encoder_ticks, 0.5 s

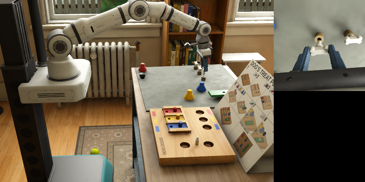R joints -14 66 51 -1 57 9, 774 175 84, 14 1 -99, -9 100 0, 38. Torso joints 497. Base. Camera 364 -1428 751, 2 89 -45, 100 -2 0
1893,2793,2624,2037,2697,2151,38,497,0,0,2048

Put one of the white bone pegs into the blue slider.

1962,2655,2822,2048,2644,2078,28,497,0,0,2048
